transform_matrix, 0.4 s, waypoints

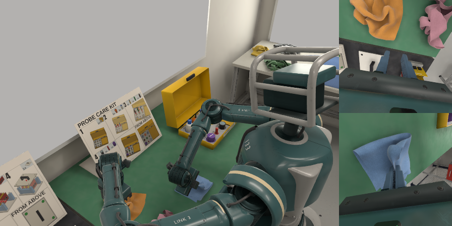R 334 -13 837, 2 -62 -78, 1 -78 62, 3. L 445 323 955, 1 0 -100, -100 0 -1, 30. Base. Camera -57 705 1753, 49 -67 -56, -81 -59 0
right matrix: 1.000 0.007 0.017 0.334 0.016 -0.783 -0.622 -0.013 0.009 0.622 -0.783 0.837; gripper: 0.003
left matrix: -0.005 -1.000 0.008 0.445 -1.000 0.005 -0.004 0.323 0.004 -0.008 -1.000 0.955; gripper: 0.030
base: 0.000 0.000 0.000

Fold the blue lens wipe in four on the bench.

right matrix: 1.000 0.006 0.018 0.334 0.016 -0.763 -0.647 -0.006 0.010 0.647 -0.763 0.830; gripper: 0.000
left matrix: -0.005 -1.000 0.008 0.445 -1.000 0.005 -0.005 0.323 0.005 -0.008 -1.000 0.955
